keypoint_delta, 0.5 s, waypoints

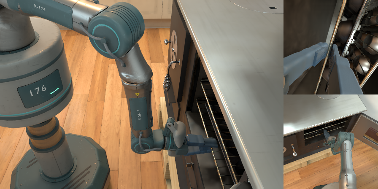R 246 668 507, 99 16 4, 16 -99 1, 8. Camera 760, 0 66 75, 100 0 0

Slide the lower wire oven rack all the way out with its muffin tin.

R318499493500492499498509499
